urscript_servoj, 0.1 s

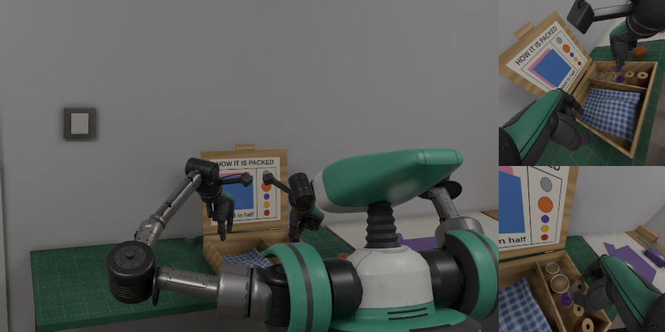R joints 143 15 -104 104 -100 101 -43, 557 -10 882, 22 7 -97, 63 -77 8, 11, tips 16 29 124, 15 66 125, 6 45 63, -10 43 56, -22 42 51. L joints 110 69 -64 113 98 -75 14, 541 199 912, -7 -11 -99, -83 56 0, 22, tips 15 -21 124, 15 -73 125, 7 -43 74, -10 -40 66, -21 -39 60. Torso joints 76. Base. Camera -776 644 1502, 90 -34 -28, -33 -94 8
servoj([2.4994, 0.2693, -1.8082, 1.8139, -1.7377, 1.7596, -0.7552]) # right
rq_move(225) # right
set_thumb([0.016, 0.029, 0.124]) # right
set_index([0.015, 0.066, 0.125]) # right
set_middle([0.006, 0.045, 0.063]) # right
set_ring([-0.010, 0.043, 0.056]) # right
set_little([-0.022, 0.042, 0.051]) # right
servoj([1.9277, 1.2117, -1.1162, 1.9773, 1.7126, -1.3078, 0.2486]) # left
rq_move(196) # left
set_thumb([0.015, -0.021, 0.124]) # left
set_index([0.015, -0.073, 0.125]) # left
set_middle([0.007, -0.043, 0.074]) # left
set_ring([-0.010, -0.040, 0.066]) # left
set_little([-0.021, -0.039, 0.060]) # left
set_torso([0.076])
set_base([0.000, 0.000, 0.0000])

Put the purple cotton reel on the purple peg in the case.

servoj([2.4910, 0.2719, -1.8114, 1.8145, -1.7411, 1.7530, -0.7539]) # right
rq_move(255) # right
set_thumb([0.018, 0.044, 0.120]) # right
set_index([0.017, 0.053, 0.121]) # right
set_little([-0.021, 0.041, 0.052]) # right
set_little([-0.021, -0.040, 0.060]) # left
set_base([0.000, 0.000, -0.0002])
